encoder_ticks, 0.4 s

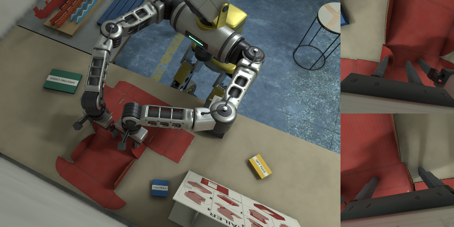R joints 99 7 -107 48 -75 80 -153, 600 -75 15, 9 2 -100, 19 -98 -1, 109. L joints 99 18 -91 69 -89 85 -117, 568 70 61, 18 -5 -98, 19 -98 8, 47. Torso joints 226. Base. Camera 696 413 990, -31 -30 -90, -68 73 -1
3177,2133,832,2589,1200,2961,310,109,3169,2248,1009,2831,1032,3019,714,47,226,0,0,2048

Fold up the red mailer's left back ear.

3169,2120,819,2582,1188,2958,316,110,3136,2199,995,2789,1012,2985,722,46,225,0,0,2048
